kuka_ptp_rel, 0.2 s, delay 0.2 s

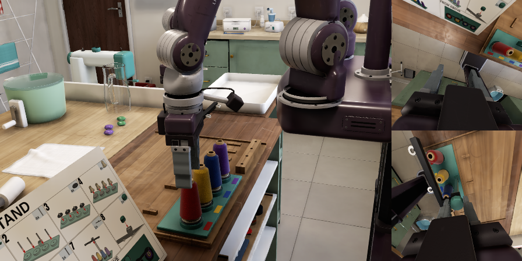R joints -41 31 21 86 -1 42 -45, 391 94 279, 0 -1 -100, 100 -7 0, 31. L joints 50 0 42 110 1 28 -40, 247 411 281, 0 -1 -100, 18 -98 1, 62. Torso joints 913. Base. Camera -40 1059 650, 35 -86 -38, -93 -36 -4

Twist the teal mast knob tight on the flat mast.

R: PTP_REL {A1 0.07, A2 -0.09, A3 0.16, A4 -0.07, A5 0.15, A6 0.03, A7 23.59}
R: GRIP(26.5)
